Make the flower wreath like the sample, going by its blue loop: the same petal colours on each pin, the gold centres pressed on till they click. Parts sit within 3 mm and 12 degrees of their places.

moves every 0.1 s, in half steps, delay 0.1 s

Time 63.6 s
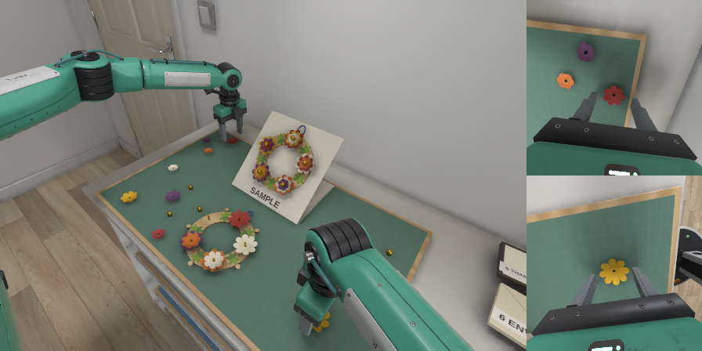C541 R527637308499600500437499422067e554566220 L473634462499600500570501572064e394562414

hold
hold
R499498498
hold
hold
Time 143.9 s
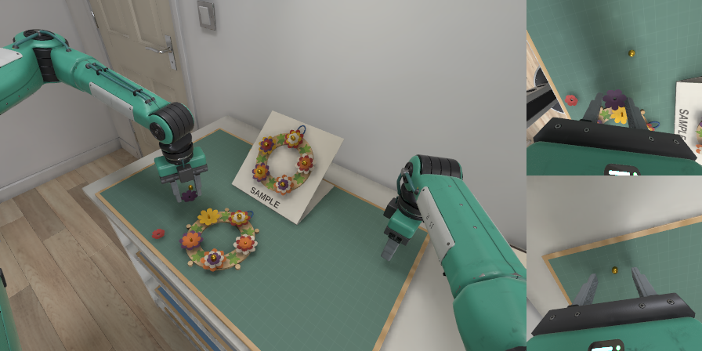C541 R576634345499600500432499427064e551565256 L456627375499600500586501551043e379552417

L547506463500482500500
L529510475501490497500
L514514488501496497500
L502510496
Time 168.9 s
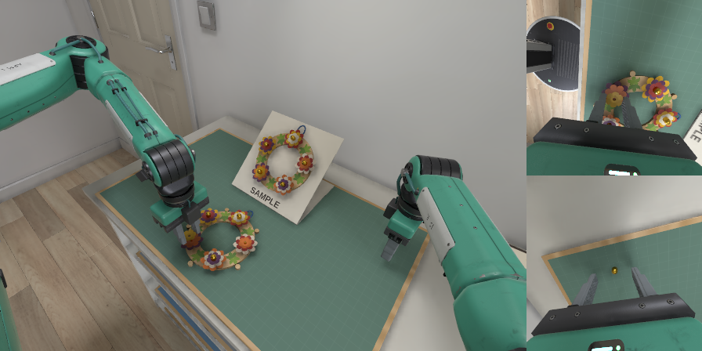C541 R576634345499600500432499427064e551565256 L458631349500600500564500577030e395553414

L500500500
L501500502
hold
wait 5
L497502499
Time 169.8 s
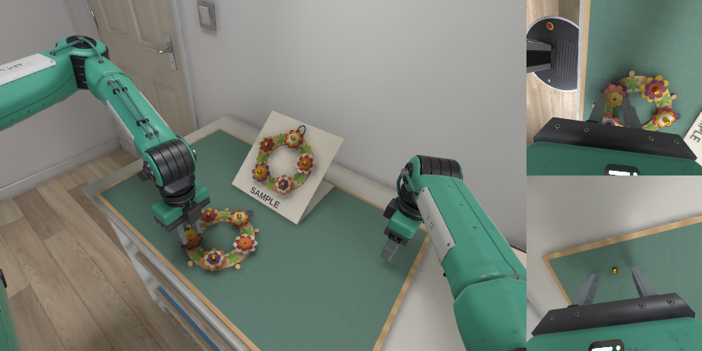C541 R576634345499600500432499427064e551565256 L458631349500600500564500577030e395554414

L497506502
L497510502
L497512499
L497512499
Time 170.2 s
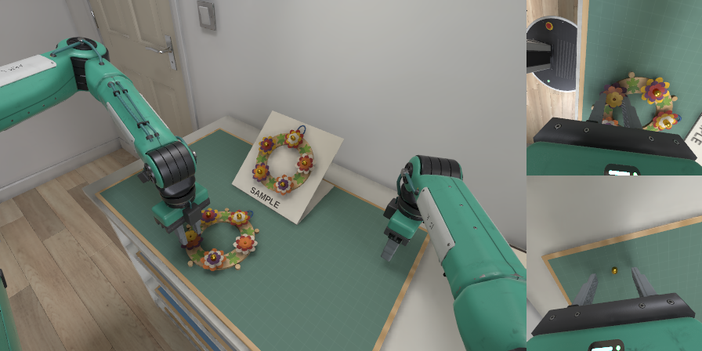C541 R576634345499600500432499427064e551565256 L458633350499600500564500577030e395554414

L499510498
hold
hold
hold
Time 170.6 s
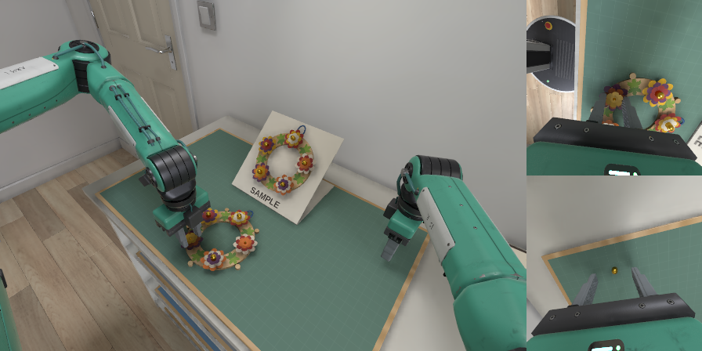C541 R576634345499600500432499427064e551565256 L458635350500600500564500577030e395556414

hold
hold
L497500499500500500508
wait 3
L502488506
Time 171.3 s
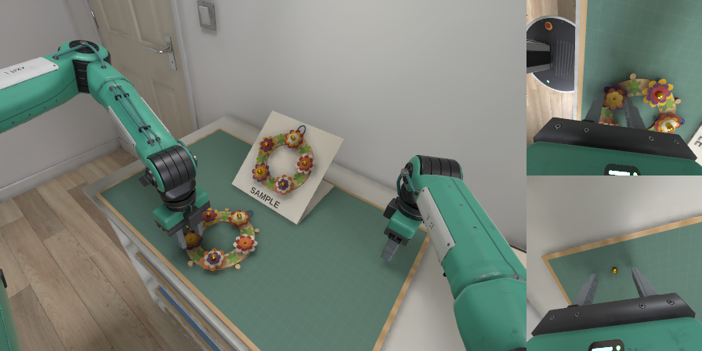C541 R576634345499600500432499427064e551565256 L458635350499600500564500577038e395556414

L506472520499500498500
L516468545498500497500
L525478575495500496500
L534488596495498496500
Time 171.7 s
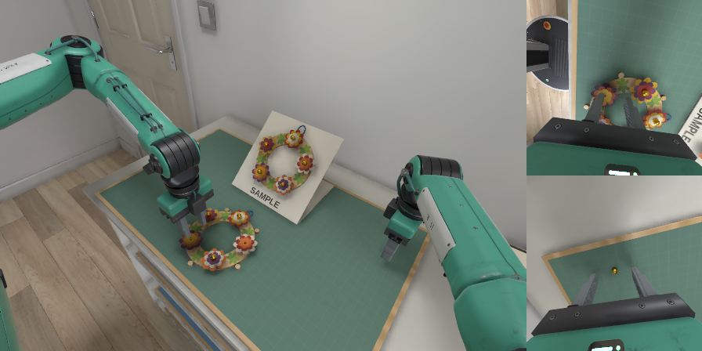C541 R576634345499600500432499427064e551565256 L460631356501600499564500577038e392554415

L537494603495498493500e461498507
L537498603495498493500e472502505
L537498603495498493500e476506504
L538496602497498492500e485504503
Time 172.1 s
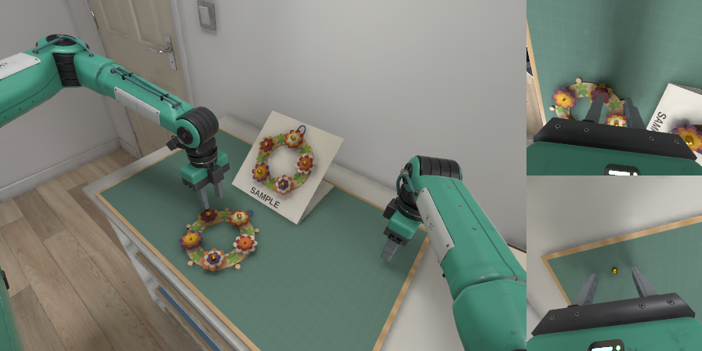C541 R576633345499600500432499427064e551565256 L470629381505600494563501578038e382554417

L537500603497498492500
L540498604494498492500
L538500602494498492500
L540498601496496491500e522512497
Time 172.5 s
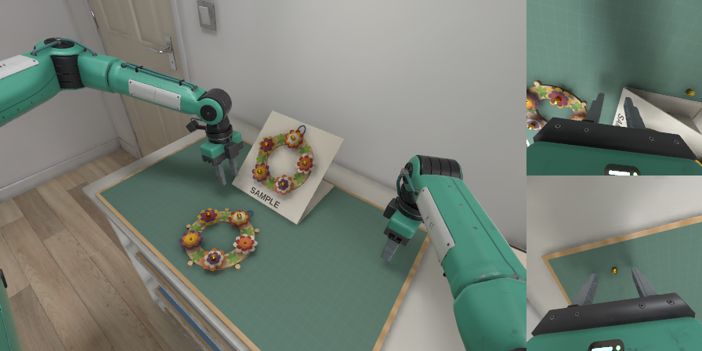C541 R576634345499600500432499427064e551565256 L477630401510599490562501578038e381556417

L542498600497496492500
L545498598497498492500
L550500591495498493500
L553504578497498495500
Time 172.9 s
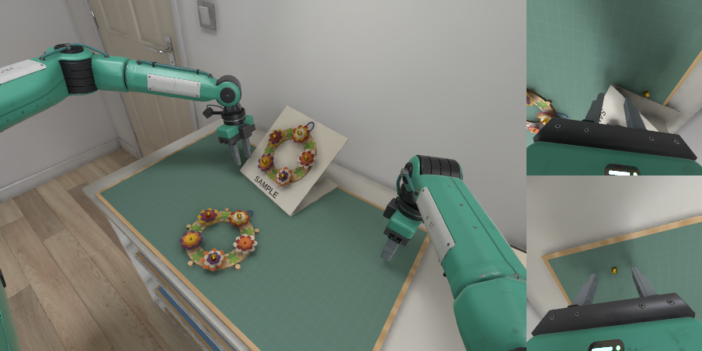C541 R576634345499600500432499427064e551565256 L487629422516598487561501579037e385558416

L549510561499498496500e567518481
L537522543501498497500e558516482
L521532524
L507534510
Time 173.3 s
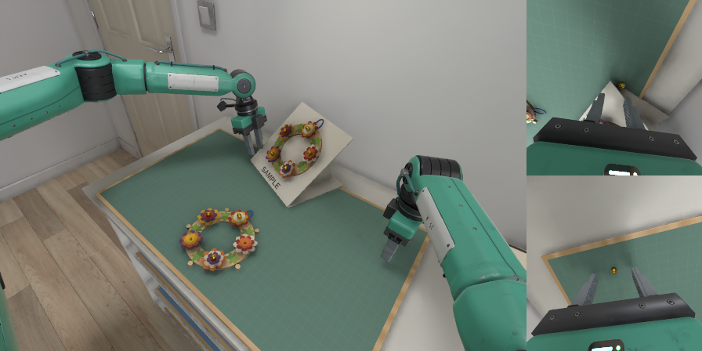C541 R576633345499600500432500427064e551565256 L496629433519597485560500580035e397561413

L501534504
hold
L501534504
hold
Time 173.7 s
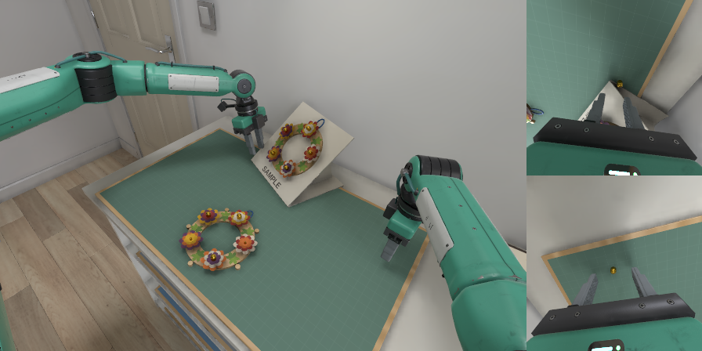C541 R576633345499600500432500427064e550566256 L496630434521597486561499580034e398562413

hold
L498534511499506506492
L495534518499514506500
L489534515500516507500
L485534517502512506500
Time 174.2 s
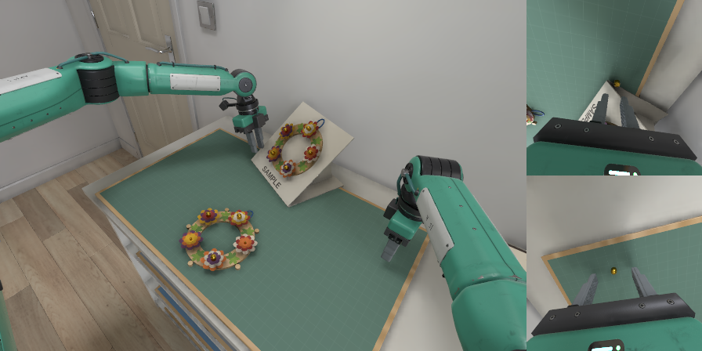C541 R576634345499600500432500427064e550566256 L497630435521597484566498575023e399563412

hold
L491534508500500507500
hold
hold
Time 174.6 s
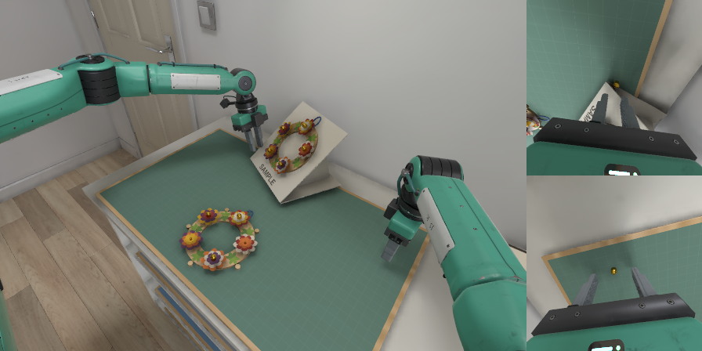C541 R576633345499600500432500427064e550566256 L496630437520596483569498572024e399563412

hold
L488546511501498509500
L485558517501498512500
L484574516502498513500
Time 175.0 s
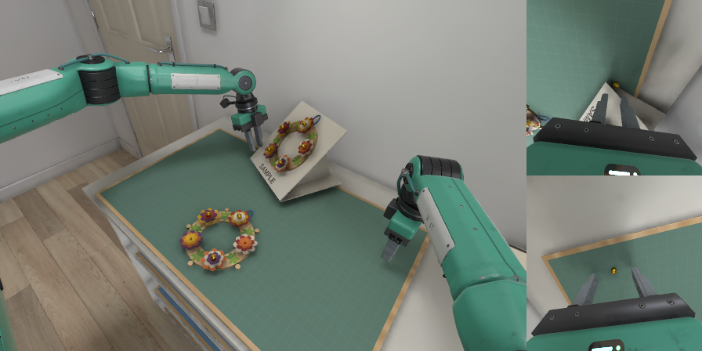C541 R576633345499600500432500427064e550565256 L495630438520596483569498572024e400564412

L489590505500498514500
L493596497
L505508507498500501500
hold
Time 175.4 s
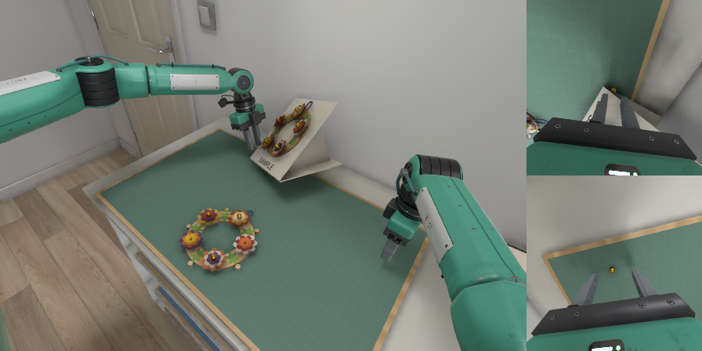C541 R575633344499600501432500427064e550566257 L494630440521596484569497573024e400565412

hold
L495512496
hold
hold
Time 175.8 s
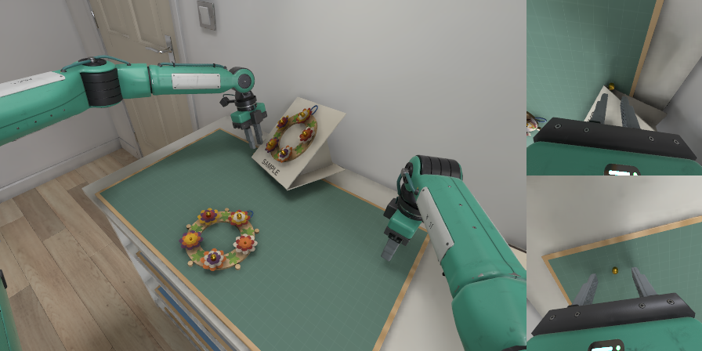C541 R576634345499600500432499427064e551565256 L496630441522596483569497572025e399565412

hold
hold
hold
L498512497
L498510494
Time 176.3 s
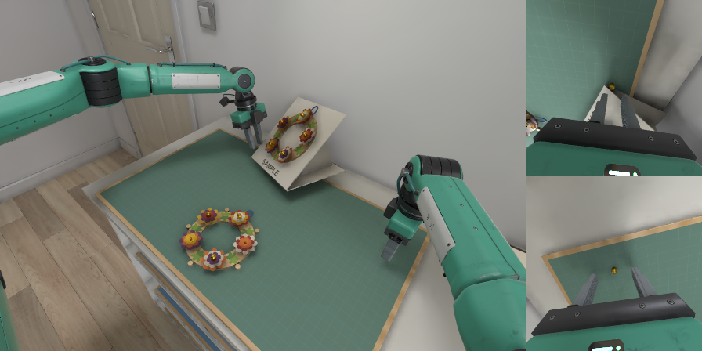C541 R576633345499600500432499427064e551565256 L496630441522596483569497572025e399565412

L500510493
L500510493
L500508493
L500506493
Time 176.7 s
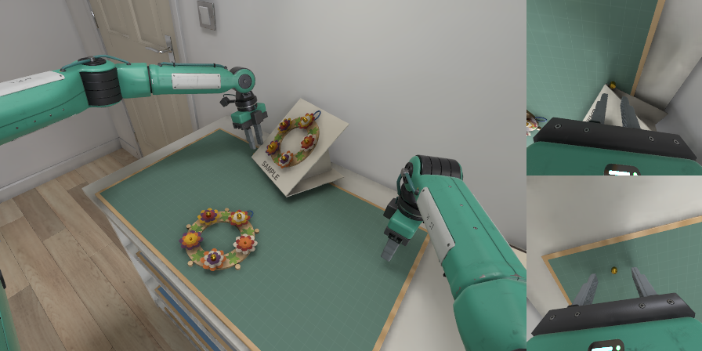C541 R576633345499600500432499427064e551565256 L496629440521596483569497572025e399564412

L500506493
L498504494
L489496495e501492502
L479488497
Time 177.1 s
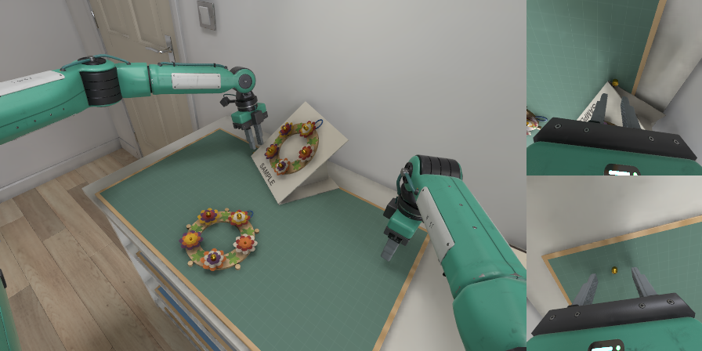C541 R576634345499600500432499427064e551565256 L496629439521596483569498572026e399564412

L461486503506498508497
L446486506510496515500
L442492508512496518500
L449500511511496517500
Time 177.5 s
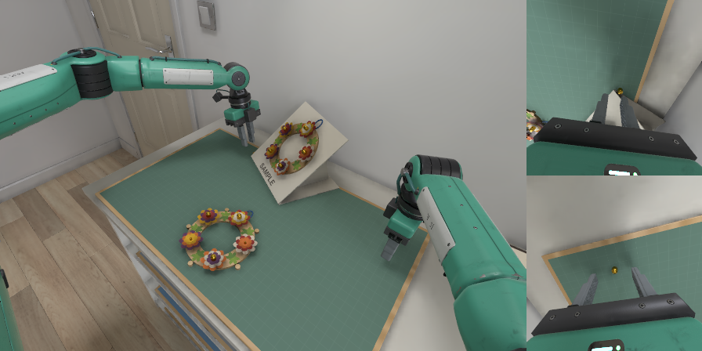C541 R576633345499600500432499427064e551565256 L487627441514598488568499574023e393560414

L462502509505498511500
L475504503502498506500
L486502500
hold
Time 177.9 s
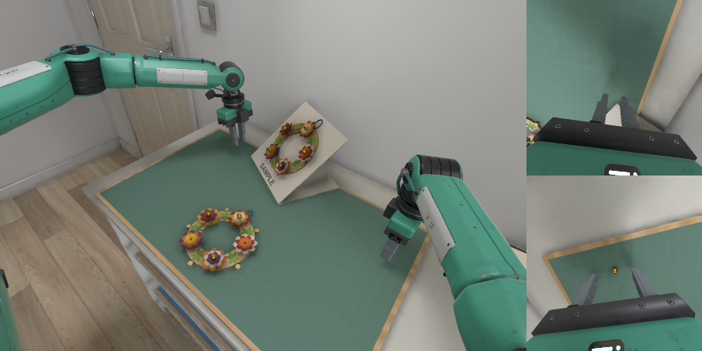C541 R576634345499600500432499427064e551565256 L480628443507599492566501575023e389559415

hold
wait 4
L496498498
hold
hold
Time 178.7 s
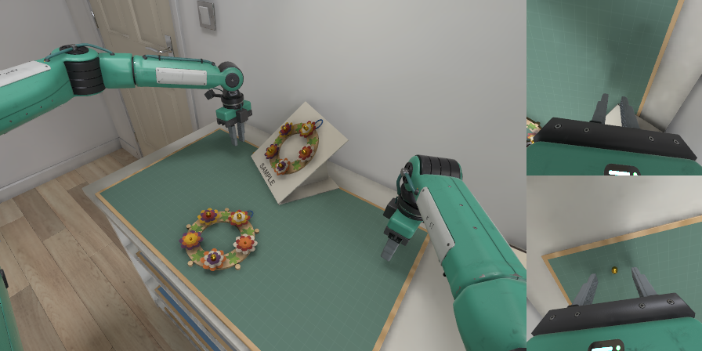C541 R576634345499600500432499427064e551565256 L480628443507599492566501575023e389559415

hold
R494478502503504505466
R487458506506508513500
R477454513509514520500 L498498497
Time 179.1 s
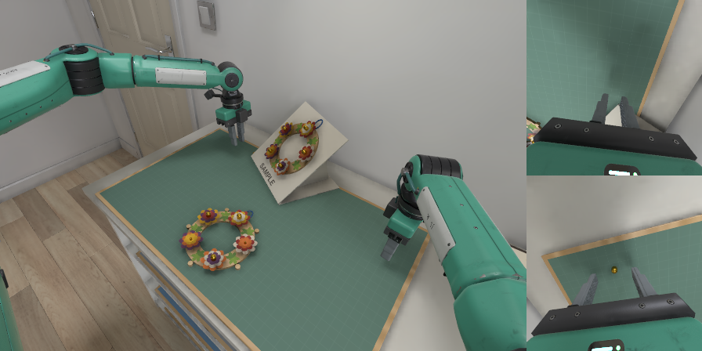C541 R576632346498600501431499428062e551565255 L480628443507599492566501575023e388559415

R468462520511520526500
R462474526513522530500
R460482530514520531500 L499498498
R460490530513520530500
